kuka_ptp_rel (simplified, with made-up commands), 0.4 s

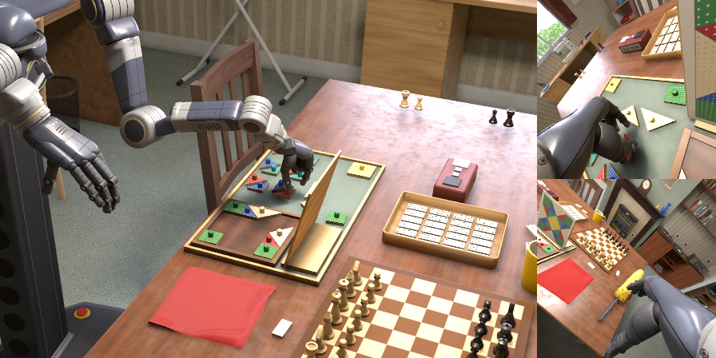R joints 96 67 -38 111 81 -108 -1, 325 -449 362, 0 0 -100, 100 0 0, 96, tips 15 -12 123, 21 106 124, 4 106 125, -13 107 122, -28 104 102. L joints -31 28 24 77 -42 -81 54, 557 180 61, -1 1 -100, -67 -74 0, 13, tips 15 -27 124, 15 -67 126, 6 -44 74, -10 -40 65, -21 -39 60. Torso joints 585. Base. Camera 873 -1413 1024, -20 84 -51, 97 25 2

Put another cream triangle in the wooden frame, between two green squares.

R: PTP_REL {A1 0.09, A2 -0.05, A3 0.04, A4 -0.04, A5 0.03, A6 -0.01, A7 -0.12}
L: PTP_REL {A1 8.91, A2 2.67, A3 1.27, A4 -5.02, A5 7.10, A6 10.46, A7 -15.51}
